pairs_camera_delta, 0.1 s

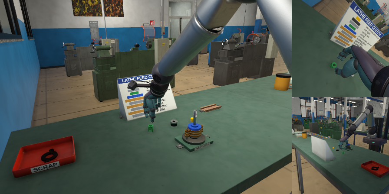R 19 83 770, 4 95 32, -28 -30 91, 33, tips 15 23 124, 24 70 125, 6 71 125, -10 40 66, -21 39 60. Base. Camera 395, -3 -95 -32

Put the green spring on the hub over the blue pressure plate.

position x=+0 y=+20 z=+6 rotation rx=+0.1 ry=+0.0 rz=+0.1 grip=+1 thumb thumb_x=+0 thumb_y=+0 thumb_z=+0 index index_x=+0 index_y=+0 index_z=+0 middle middle_x=+0 middle_y=+0 middle_z=+0 ring ring_x=+0 ring_y=+1 ring_z=+0 little little_x=+0 little_y=+0 little_z=+0 | base forward=+0 left=+0 turn_left=+0.0
